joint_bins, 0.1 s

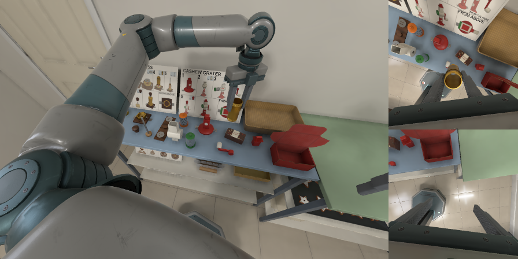R joints 88 72 -66 132 -76 107 -118, 417 -370 281, 0 0 -100, 0 -100 0, 128. L joints 102 27 -89 102 101 -94 122, 579 87 281, 1 0 -100, 72 -69 1, 50. Torso joints 736. Base. Head 29 50. Camera 124 36 637, 56 31 -77, 48 -88 0

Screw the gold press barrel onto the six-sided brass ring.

128 128 128 128 128 128 128 255 130 142 126 134 129 128 141 95 128 128 128 128 128 128
